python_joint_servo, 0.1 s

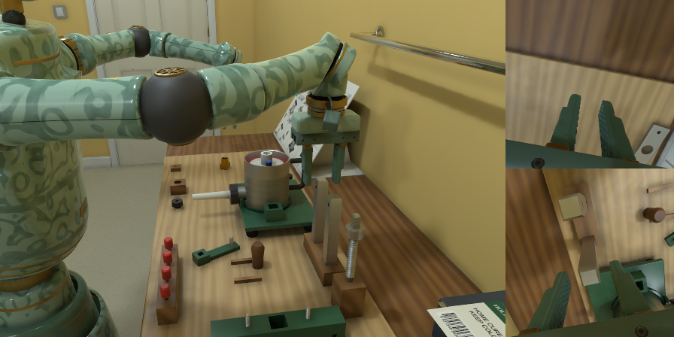R joints 104 22 -86 59 128 -117 -13, 639 -183 180, 0 0 -100, -100 0 0, 44. L joints 110 63 -106 92 123 -97 -34, 524 398 114, 0 0 -100, 100 -3 0, 22. Torso joints 252. Base. Camera 412 -822 485, 14 91 -39, 99 -15 -1
right.servo_j([1.808, 0.387, -1.498, 1.034, 2.238, -2.043, -0.235])
right.gripper.move(0.044)
left.servo_j([1.915, 1.098, -1.854, 1.603, 2.147, -1.694, -0.595])
left.gripper.move(0.022)
torso.move(0.252)
base.move(0.000, 0.000, 0.000)

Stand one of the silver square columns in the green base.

right.servo_j([1.781, 0.390, -1.495, 1.040, 2.207, -2.016, -0.248])
